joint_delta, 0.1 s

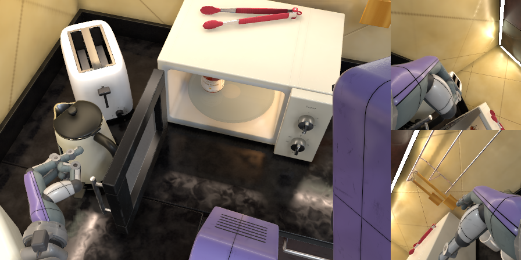R joints 58 26 2 119 -111 51 -118, 571 -118 265, 20 98 -4, 97 -20 12, 96, tips 15 -12 123, 21 106 124, 4 106 125, -13 107 122. L joints -12 9 95 139 98 -44 66, 239 494 268, 96 -28 -3, -28 -96 1, 0, tips 23 -45 81, 17 -49 125, 6 -44 75, -10 -40 67. Torso joints 278. Camera -84 181 887, 57 18 -80, 32 -95 2

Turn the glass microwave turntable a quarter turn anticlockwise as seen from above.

R500520487499505481510500 L504495492499499500490500t498501499i500500500m500500500r500500499 T504
